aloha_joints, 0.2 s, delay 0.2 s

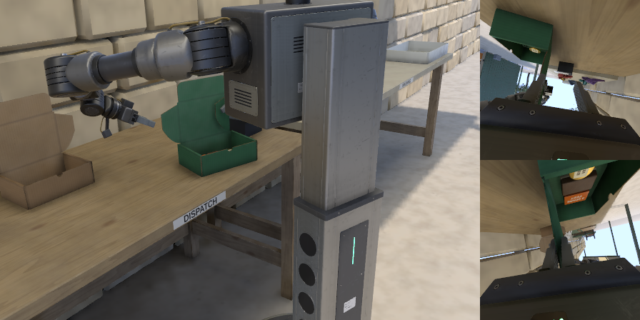R joints 67 39 -80 86 -43 28 47, 560 -97 172, -4 87 -50, -100 -4 1, 8. L joints 77 43 -98 76 -31 42 49, 602 189 170, 3 -86 -50, 100 3 0, 56. Torso joints 794. Base. Camera -861 831 645, 76 -53 -37, -59 -81 -3
[1.345, 0.759, -1.706, 1.331, -0.535, 0.726, 0.856, 0.51, 1.177, 0.672, -1.394, 1.495, -0.750, 0.485, 0.821, 0.07, 0.794, 0.000, 0.000, 0.000]

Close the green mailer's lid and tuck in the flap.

[1.311, 0.747, -1.657, 1.436, -0.518, 0.607, 0.908, 0.51, 1.176, 0.671, -1.395, 1.493, -0.749, 0.483, 0.819, 0.00, 0.794, 0.000, 0.000, 0.000]
